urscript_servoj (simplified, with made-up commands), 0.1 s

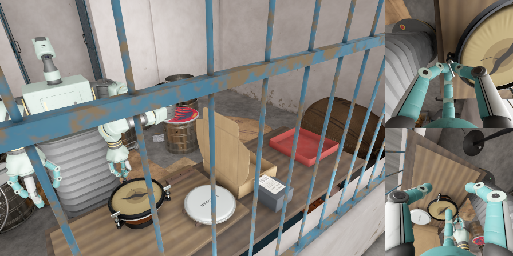R joints 109 20 -98 60 -116 121 5, 611 -163 366, 0 0 -100, -99 11 0, 74, tips 0 -45 146, 39 22 147, -39 22 147. L joints 79 34 -86 121 -137 115 78, 404 120 163, 0 1 -100, 88 48 0, 0, tips 0 12 146, 5 -2 145, -4 -4 146. Torso joints 385. Base. Camera 1303 -79 822, -74 49 -46, 57 82 -6
right: servoj([1.9006, 0.3560, -1.7071, 1.0547, -2.0208, 2.1056, 0.0834])
right: rq_move(123)
right: set_thumb([0.000, -0.045, 0.146])
right: set_index([0.039, 0.022, 0.147])
right: set_middle([-0.039, 0.022, 0.147])
left: servoj([1.3797, 0.5859, -1.4942, 2.1192, -2.3886, 2.0044, 1.3638])
left: rq_move(255)
left: set_thumb([0.000, 0.012, 0.146])
left: set_index([0.005, -0.002, 0.145])
left: set_middle([-0.004, -0.004, 0.146])
set_torso([0.385])
set_base([0.000, 0.000, 0.0000])

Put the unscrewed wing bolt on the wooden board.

right: rq_move(122)
right: set_index([0.039, 0.023, 0.147])
right: set_middle([-0.039, 0.023, 0.147])
left: servoj([1.3948, 0.5876, -1.4868, 2.1264, -2.3753, 2.0158, 1.3614])
left: rq_move(221)
left: set_thumb([0.000, -0.007, 0.134])
left: set_index([-0.018, 0.010, 0.126])
left: set_middle([0.020, 0.012, 0.125])
set_base([0.000, 0.000, -0.0004])
